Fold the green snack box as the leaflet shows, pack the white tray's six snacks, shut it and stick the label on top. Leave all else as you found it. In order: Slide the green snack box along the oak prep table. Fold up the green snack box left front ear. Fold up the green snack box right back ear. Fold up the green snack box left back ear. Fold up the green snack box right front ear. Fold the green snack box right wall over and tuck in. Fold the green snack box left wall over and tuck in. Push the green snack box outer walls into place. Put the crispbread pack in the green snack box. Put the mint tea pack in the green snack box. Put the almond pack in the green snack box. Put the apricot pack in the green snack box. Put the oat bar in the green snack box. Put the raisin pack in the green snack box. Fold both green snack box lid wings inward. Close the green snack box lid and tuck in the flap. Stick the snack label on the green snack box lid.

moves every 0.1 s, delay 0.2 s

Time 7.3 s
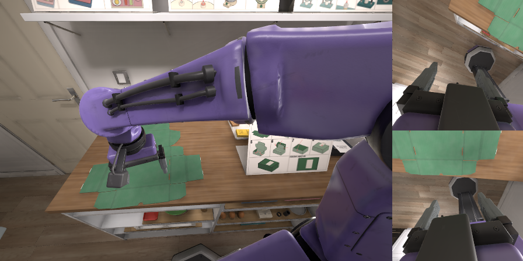C543 R464584296500600500595500531094e537504264 L372594258500600500595500531094e444503233 E482543

L501499499
hold
hold
hold
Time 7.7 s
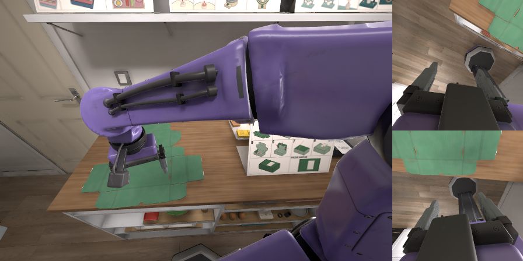C543 R464584296499600500595500531094e537504265 L372594258500600500595500531094e443503234 E482543

hold
hold
L501500500
L503504501498501499500
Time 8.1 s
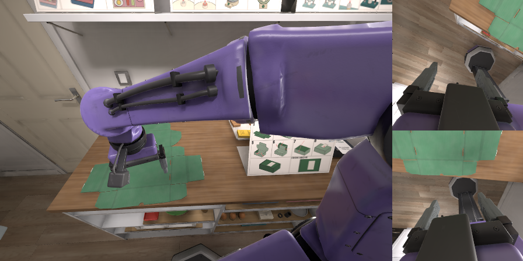C543 R464584296500600500595500531094e537504264 L372594258500600500595500531094e444503233 E482543

L507510503496502497500e493501504
L513518504493503494500e487502507
L520526506489504491500e480503509
L527533506486505488500e475505513
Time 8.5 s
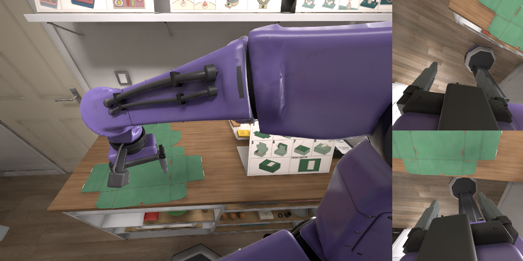C543 R464584296500600500595500531094e537504264 L373595259501600499595500531094e443503234 E482543

L534539507483507486500e469507516
L541543506481509485500e464509518
L547545505478511485500e460513520
L552545504477513485500e456517521
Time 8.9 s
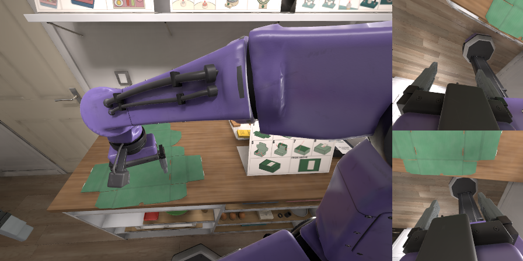C543 R464584296500600500595500531094e537504264 L381605261512598484596492526094e436504238 E482543

L556542503478514485500e452522521
L558538503479515486500e449526520
L559534505482516487500e448531518
L558529508486516489500e447536516
